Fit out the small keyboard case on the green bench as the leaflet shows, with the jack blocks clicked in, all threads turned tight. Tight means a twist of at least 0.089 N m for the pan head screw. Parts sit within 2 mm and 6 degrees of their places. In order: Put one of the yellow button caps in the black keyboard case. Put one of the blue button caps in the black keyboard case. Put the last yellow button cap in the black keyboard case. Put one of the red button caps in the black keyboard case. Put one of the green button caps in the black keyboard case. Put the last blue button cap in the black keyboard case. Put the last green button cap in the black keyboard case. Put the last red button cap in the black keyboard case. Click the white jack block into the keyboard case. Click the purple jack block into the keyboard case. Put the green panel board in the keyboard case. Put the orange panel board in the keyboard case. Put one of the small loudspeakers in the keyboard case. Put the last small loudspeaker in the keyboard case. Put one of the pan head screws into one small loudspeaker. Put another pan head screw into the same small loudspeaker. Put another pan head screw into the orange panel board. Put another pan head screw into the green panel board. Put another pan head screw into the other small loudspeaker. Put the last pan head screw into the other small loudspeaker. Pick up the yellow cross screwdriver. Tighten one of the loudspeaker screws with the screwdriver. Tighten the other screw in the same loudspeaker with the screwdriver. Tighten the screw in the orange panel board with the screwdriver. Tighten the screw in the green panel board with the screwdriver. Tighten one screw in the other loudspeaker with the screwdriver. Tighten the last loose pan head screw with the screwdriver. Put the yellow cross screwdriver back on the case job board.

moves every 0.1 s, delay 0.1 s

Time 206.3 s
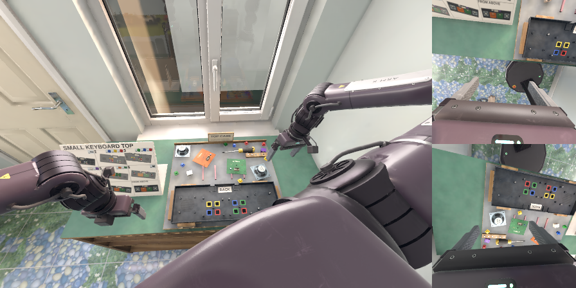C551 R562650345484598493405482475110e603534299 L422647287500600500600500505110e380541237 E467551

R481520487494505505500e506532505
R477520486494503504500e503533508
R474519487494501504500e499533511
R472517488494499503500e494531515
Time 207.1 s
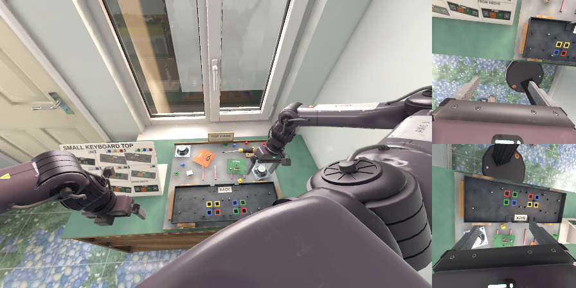C551 R540665337476594476407471479110e601558309 L422647287500600500600500505110e381541237 E467551

R477504497497493498500e482514522
R480501501499492497500e479507524
R483499504500493495500e479501521
R487497506501493494500e478498521
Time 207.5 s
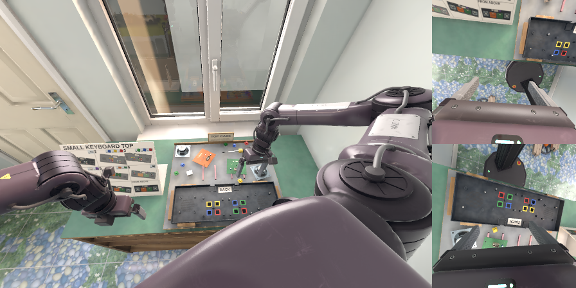C551 R531667337483594471408474470110e593562318 L422647287500600500600500505110e381541237 E467551

R491496508502493494500e478495520
R494494511503494494500e480494517
R497492512503495494500e481491515
R499491512503495493500e480490515
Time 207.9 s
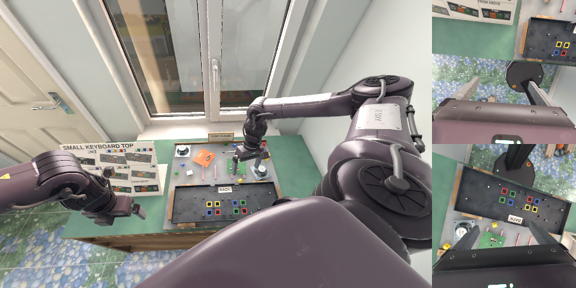C551 R529664342495596473410484460110e585559325 L422647287500600500600500505110e381541237 E467551

R501490513504496493500e483491512
R502491513504496494500e485490510
R502491511504497495500e486489508
R502491510503498495500e488490508
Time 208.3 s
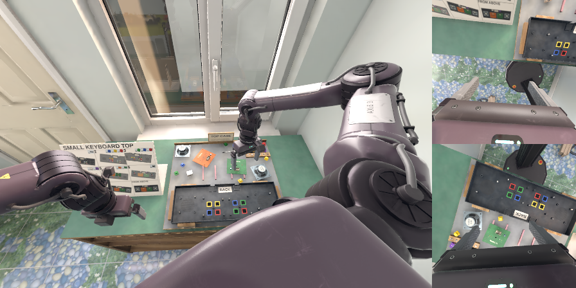C551 R529661348505598479411495455110e579554329 L422647287500600500600500505110e381541237 E467551

R503492508502499496500e490493506
R502494506502499497500e493497504
R501496502e494497503
R500498500
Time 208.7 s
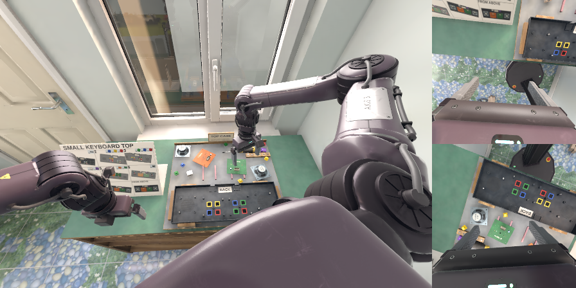C551 R530658351510598481412500453110e577552330 L422647287500600500600500505110e381541237 E467551

hold
hold
R500499498
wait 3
R500498497
hold
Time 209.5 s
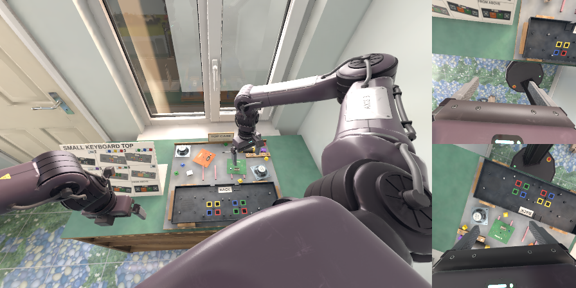C551 R530658351510598481412500453110e577552330 L422647287500600500600500505110e381541237 E467551

hold
hold
R500501498 L499502499
R500507498e497508502 L499508499e501509502
R500514499e497515502 L500515498e501516501
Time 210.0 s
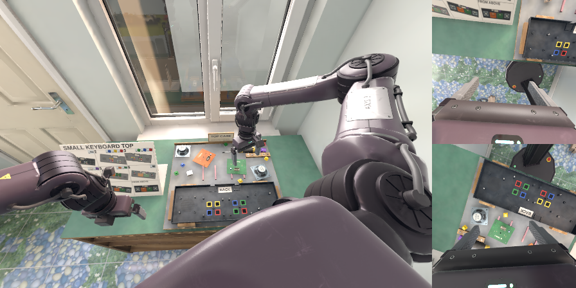C551 R530659351510598481412500453110e577553330 L422647287500600500600500505110e381542237 E467551

R499521499e496521502 L500521498e501522501
R499525499e496524502 L500525499e501525502
R500526498e496524502 L500526499e500526503
R500519498e497519502 L500520498e500520501
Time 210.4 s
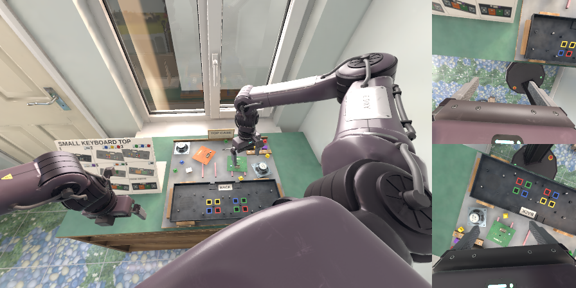C551 R530660351510598481412500453110e576553330 L422648287500600500600500505110e381543237 E467551

R500517499e497518501 L500517498e501518501
R500518498e498521501 L500519498e501521501
R500520498e498522501 L499521499e500523501
R499519499e497521502 L499520499e500521501
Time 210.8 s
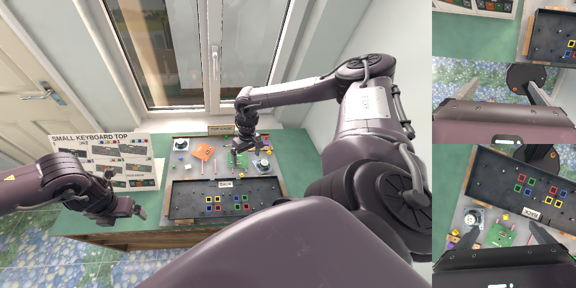C551 R530660351510598481412500453110e576553330 L422648287500600500600500505110e381543237 E467551

R500517499e497518502 L500517499e501518501
R500514499e499518501 L500514499e501517500
R500508499e499514500 L500509498e500513500
L500502498
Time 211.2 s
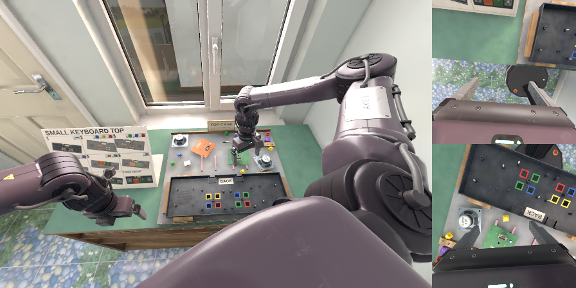C551 R530659351510598481412500453110e577552330 L422647287500600500600500505110e381541237 E467551

hold
hold
hold
hold
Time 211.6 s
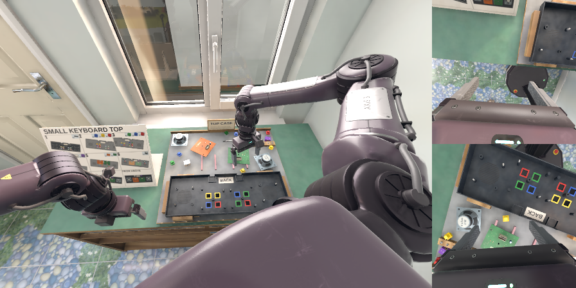C551 R530659351510598481412500453110e577552330 L422647287500600500600500505110e381542237 E467551

R499505498502499501460
R499511497505499502460
R499518495508499504460
R499522495509499505500e513514493
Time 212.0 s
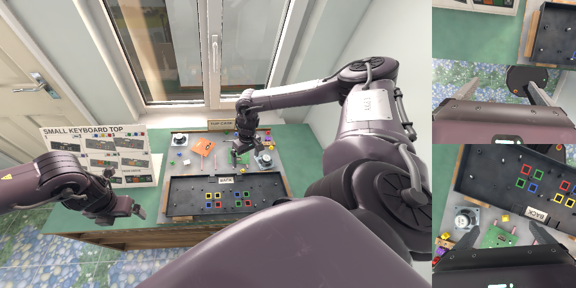C551 R530662351508599486412500452110e578553329 L422647287500600500600500505110e381542237 E467551

R499521496509499505460e512515491
R499518496508499504460e511512492
R499513497506499503460e505508496
R500509498503500502460
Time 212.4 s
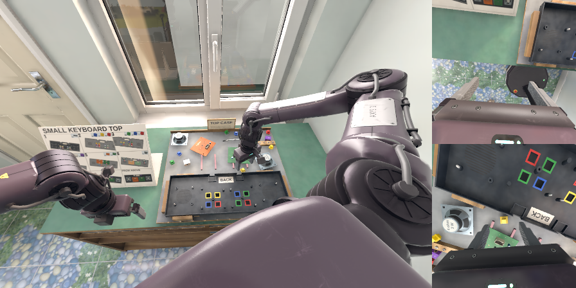C551 R529671349501600499413500451051e584558325 L422646287500600500600500505110e381541237 E467551

R500504499501500501473
R500500498
hold
hold
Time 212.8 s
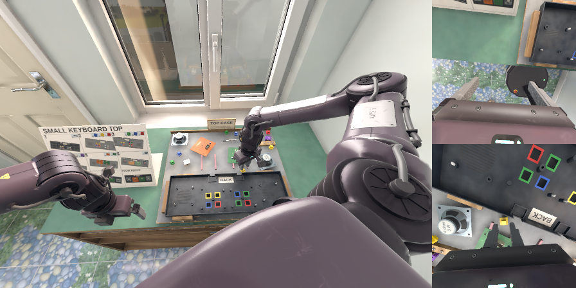C551 R529672349500600500413500451024e585559325 L422647287500600500600500505110e381541237 E467551

hold
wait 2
R500504500
R500509500
R499512500501501500500
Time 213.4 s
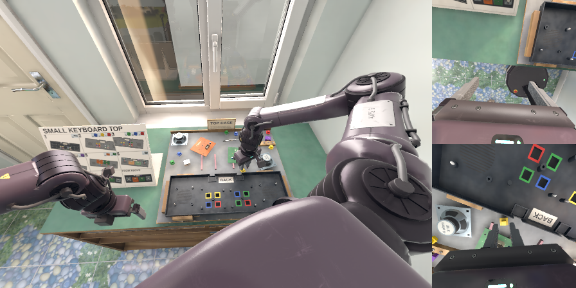C551 R530675350500600500413500451024e584559326 L422647287500600500600500505110e381541237 E467551

R499512501
R500511499
R500508499
R500506499
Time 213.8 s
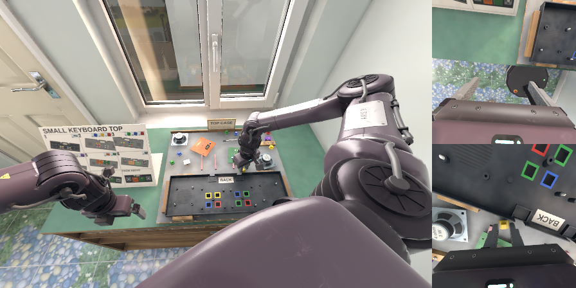C551 R529680350500600501413500452024e582561327 L422647287500600500600500505110e381541237 E467551

R500504499
hold
hold
R500499499500500500484
hold
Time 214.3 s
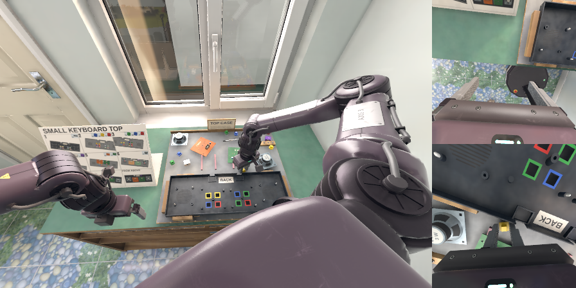C551 R530681350500600500413500452024e581562327 L422647287500600500600500505110e381541237 E467551

hold
hold
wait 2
R499499499500500500497
R499499499500500500497
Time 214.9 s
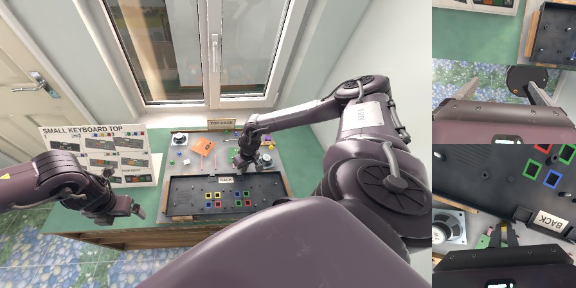C551 R529681350500600500413500452011e581562327 L422647287500600500600500505110e381541237 E467551

R500499499500500500497
R500499498500500500497
R500499499500500500497
R500498499500500500497
R500491499500500500497
R500484499500500500497
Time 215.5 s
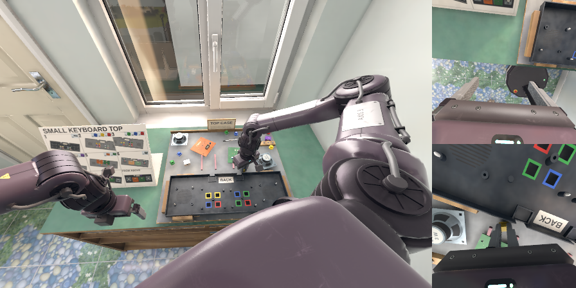C551 R529680350500600500413500452011e582561327 L422647287500600500600500505110e381541237 E467551

R500477499501500500497
R499472497501499500497
R492473492500494500497
R483477486500487500497
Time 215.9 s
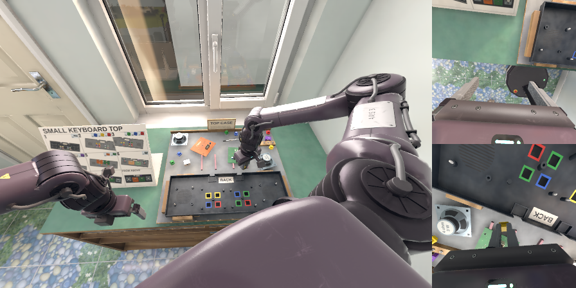C551 R529670349500600501413500450011e586559324 L422647287500600500600500505110e381541237 E467551

R472482478500479500497e485495510
R464487471500472499497e475494517
R460493467500469499497e466496520
R459497466500469500497
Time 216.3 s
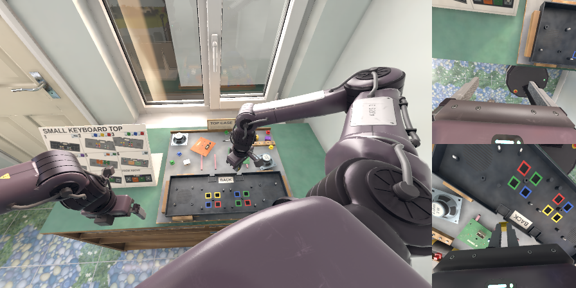C551 R516663340500600501436501423011e577556330 L422647287500600500600500505110e381541237 E467551

R458501467500468500497
R460505468500469500497
R464508470499472500497
R468511474500476500497
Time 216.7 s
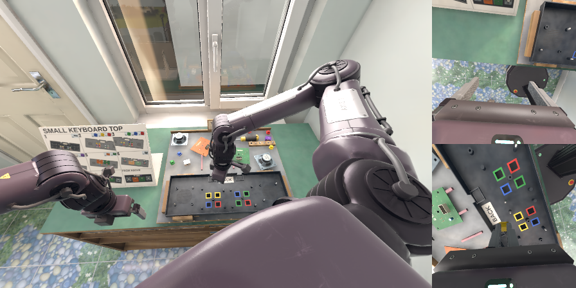C551 R498665326500600501478501402011e559558337 L422647287500600500600500505110e381541237 E467551

R476514480500481500497e463507506
R484515486500487500497
R492512492500493501497
R498509497500497501497
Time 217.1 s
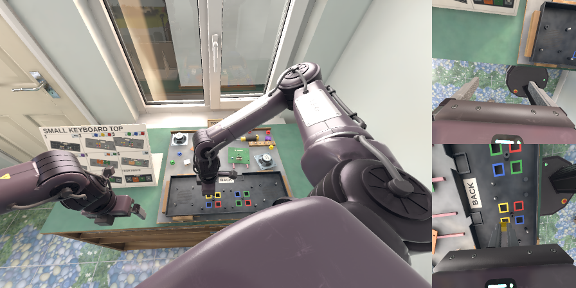C551 R489671318500600500504500400011e547562339 L422647287500600500600500505110e381541237 E467551

R500505499500500500497
R500501499500501500497
R500499499500500500497
R500499500500500500497
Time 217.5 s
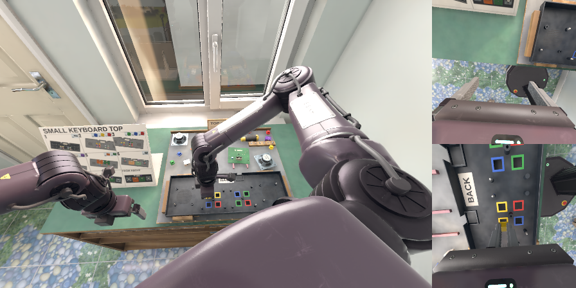C551 R488673318500600500505500400011e546563339 L422647287500600500600500505110e381541237 E467551

R501499500500500500497
R501499499500500500497
R501499499500500500497
R500499499500500500497
R500500499501500500497
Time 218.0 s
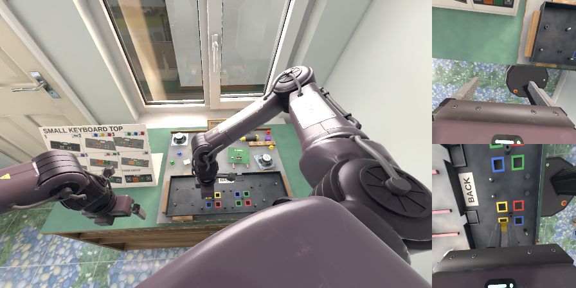C551 R488673318500600500505500400011e546563339 L422647287500600500600500505110e381541237 E467551

R500500499501500500497
R501499499500500500497
R500500499500500500497
R500503500500500500497
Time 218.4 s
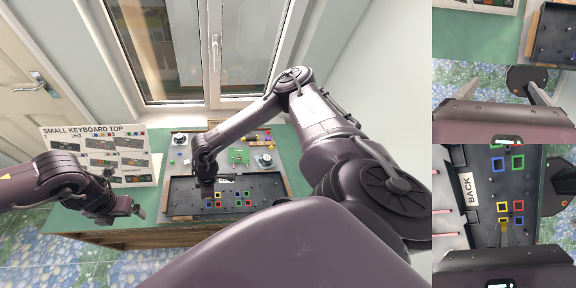C551 R488673318500600501505501400011e546563339 L422647287500600500600500505110e381541237 E467551

R500507500500500500497
R500509500499500501497
R500509499500500501497
R500508499500500500497
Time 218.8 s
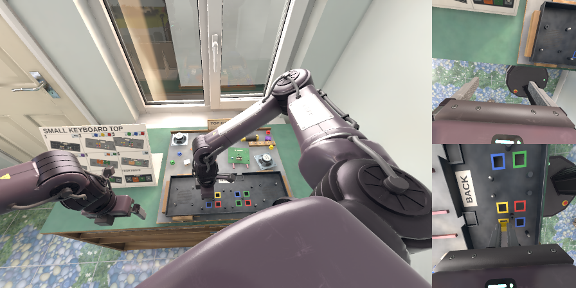C551 R488677318500600500505500400011e546565339 L422647287500600500600500505110e381541237 E467551

R500507499500500500497
R500505499500500500497
R500503499500500500497
R500501499500500500497
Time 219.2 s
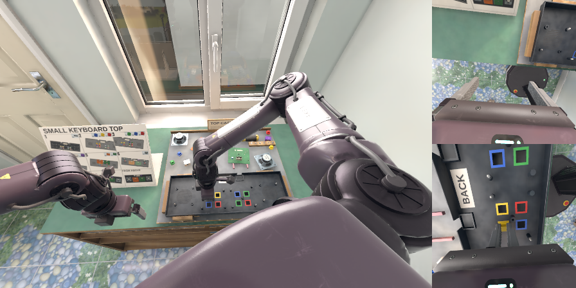C551 R488679318500600500505500400011e545566339 L422647287500600500600500505110e381541237 E467551

R500501499500500500504
hold
hold
R500501499500500500513
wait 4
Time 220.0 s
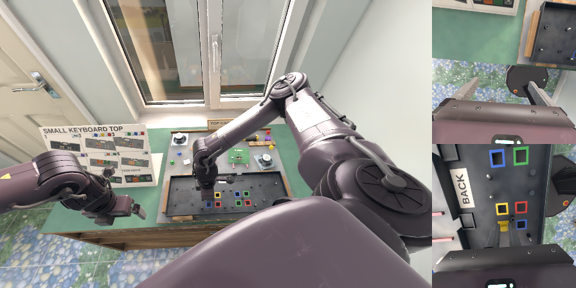C551 R488680318500600499505499400024e545567339 L422647287500600500600500505110e381541237 E467551

R501499500
hold
hold
R500499499
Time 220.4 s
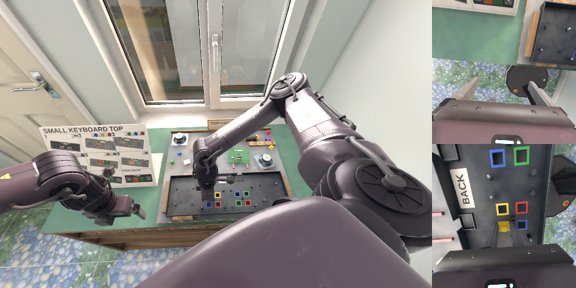C551 R488680318500600500505500400024e545566339 L422647287500600500600500505110e381541237 E467551

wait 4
R501500500
hold
hold
hold
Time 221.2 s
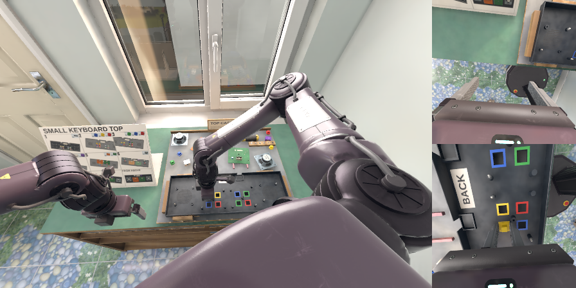C551 R488680318500600500505500400024e545567339 L422647287500600500600500505110e381541237 E467551

R501492499
R500485500
R499484505e501490501
R500487512e501489501
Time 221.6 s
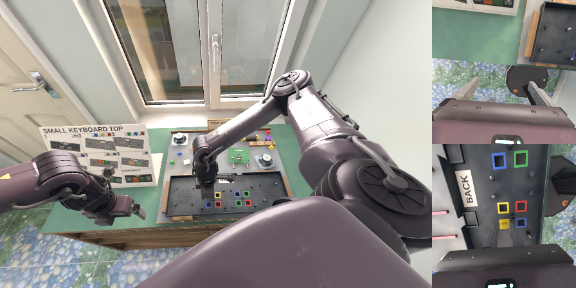C551 R488675319500600500505500400024e546564339 L422647287500600500600500505110e381541237 E467551

R499490526501501500500e504490501
R498493540501503501500e504492500
R498494548501505501500
R497494552501507501500
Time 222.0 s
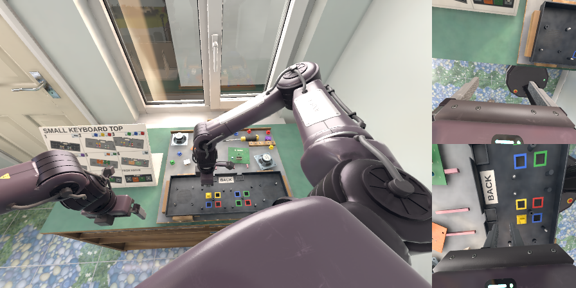C551 R487672335499600501501501400024e549560339 L422647287500600500600500505110e381541237 E467551

R496493553501510501500
R494493552502514502500
R490494551504521504500
R487495549504526505500e487505501
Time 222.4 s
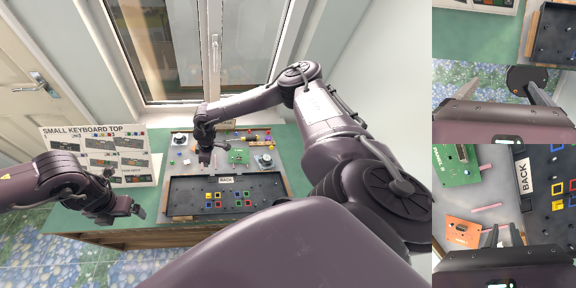C551 R485670356497600503483502401024e548559339 L422647287500600500600500505110e381541237 E467551

R480496542504530506500e480505501
R472498532504532507500e477511500
R463501521503531507500e472517498
R456504512502528507500e464517496
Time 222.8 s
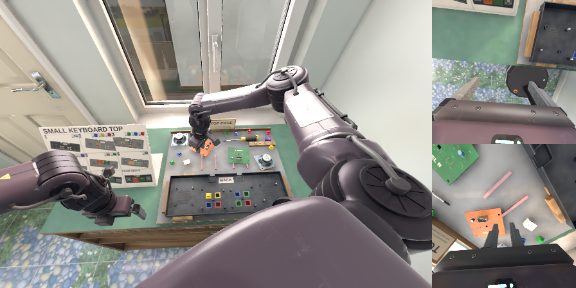C551 R475669373491599511441503420024e542562339 L422647287500600500600500505110e381541237 E467551

R454504504502520506500
R457504500502512504500
R465504498501507502500
R473503497
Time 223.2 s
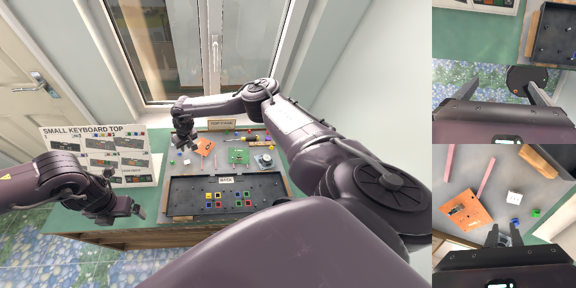C551 R454672376487598516420500439024e524570336 L422647287500600500600500505110e381541237 E467551

R482502498500501500500
R489500498
R495499499
hold
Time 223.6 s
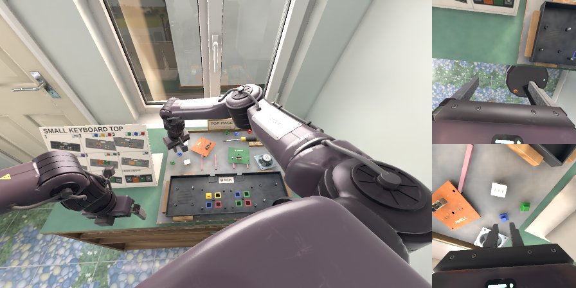C551 R448672375488598516420500440024e517571334 L423647287500600500600500505110e381541237 E467551

hold
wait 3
R502499499
hold
hold
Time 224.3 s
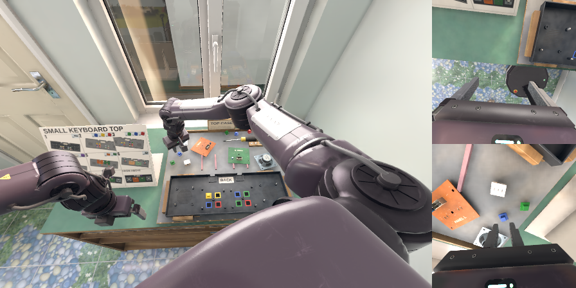C551 R448673376488598516420500440024e517572333 L422647287500600500600500505110e381541237 E467551

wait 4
R501501498500498500500
R501503498500495500500
R501504499501492501500
R501504499501489501500
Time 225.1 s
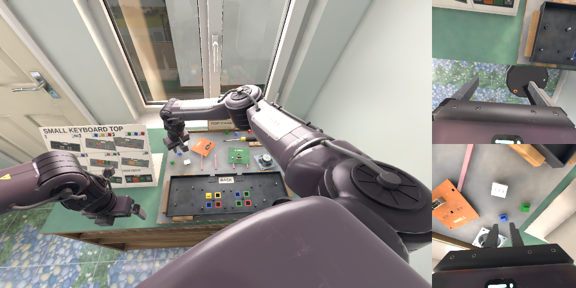C551 R448674375487598515423499436024e517572333 L422647287500600500600500505110e381541237 E467551

R502504498500488500500
R501504498500489500500
R501505498501491500500
R502507498501494500500
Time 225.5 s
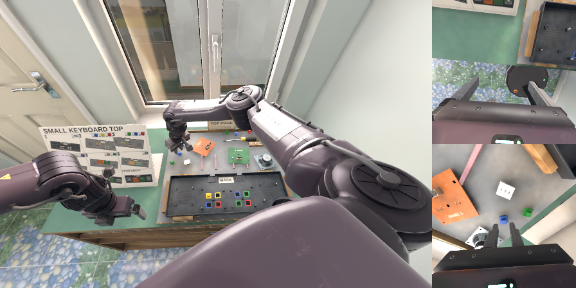C551 R448676375484598514434500425024e517572333 L422647287500600500600500505110e381541237 E467551

R501509499500497500500
R501509499
R501506499
R501503499
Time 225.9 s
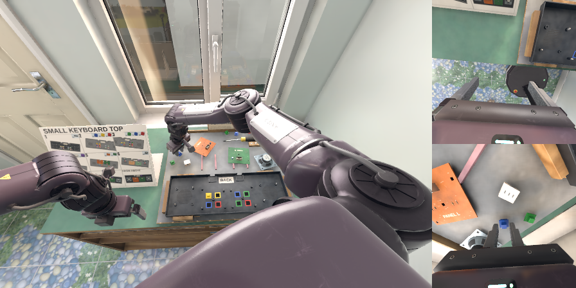C551 R448680375483598513438500421024e516575332 L422647287500600500600500505110e381541237 E467551

R501501498
R501500498
R501499499500500500485
hold
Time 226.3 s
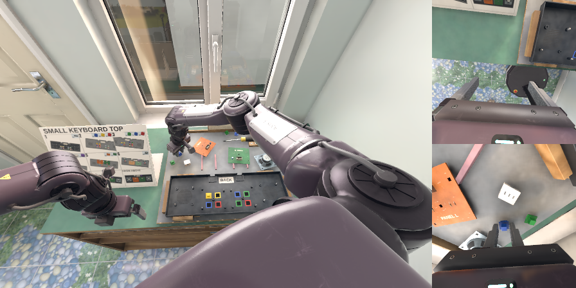C551 R448681375483598513438500421024e516575332 L422647287500600500600500505110e381541237 E467551

hold
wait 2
R501499499500500500497
R501499499500500500497
R501499498500500500497
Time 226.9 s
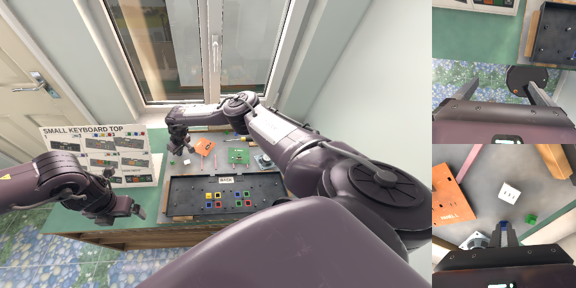C551 R448681375483598513438500421011e516575332 L422647287500600500600500505110e381541237 E467551

R501499498500500500497
R501499499500500500497
R501499499500500500497
R502499499500500500497
R502499498500500500497
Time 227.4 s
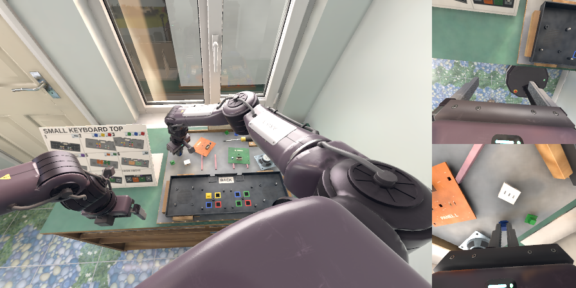C551 R448681375483598513438500421011e515575332 L422647287500600500600500505110e381541237 E467551

R501499499500500500497
R501499499500500501497
R501499498500500500497
R501498498500500500497
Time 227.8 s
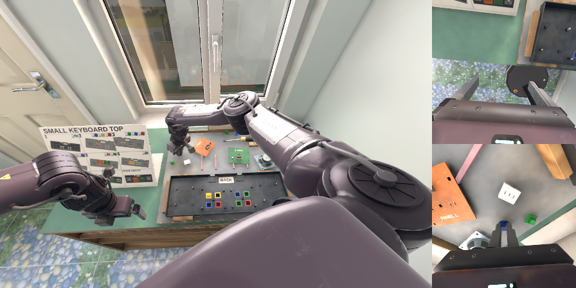C551 R448681375483598513438500421011e516575332 L422647287500600500600500505110e381541237 E467551

R502492497500500500497e499494502
R504484495501499500497
R509477486500496500497
R516474476500493500504
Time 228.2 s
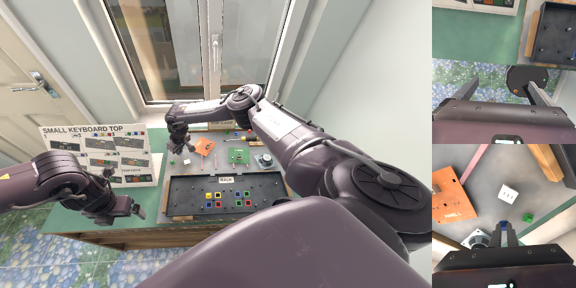C551 R450675372483598513440500420011e522570335 L423647287500600500600500505110e382541236 E467551

R521475466500490499500
R525480459499488499500e534483507
R526485456499487499500e531486505
R527490455499486499500e529488503
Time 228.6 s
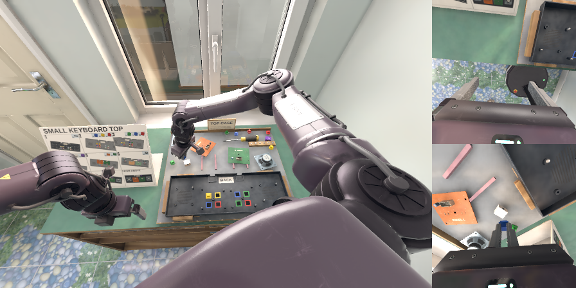C551 R460666356482598510455500411011e537562339 L422647287500600500600500505110e381541237 E467551

R528494454499486499500
R528495454500486500500
R528498454500486500500
R528501454500486500500e522499497
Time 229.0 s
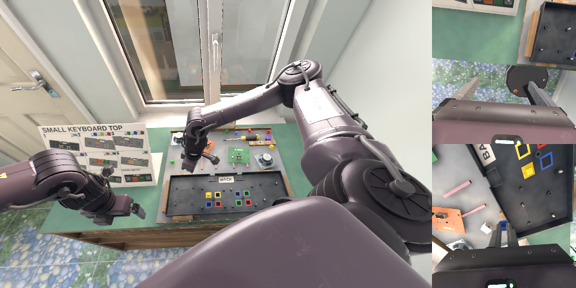C551 R472663336480598506475500403011e551559339 L422646287500600500600500505110e381541236 E467551

R527503455500486500500e518498497
R525505456500486500500
R524508459500488500500
R521510465500490501500
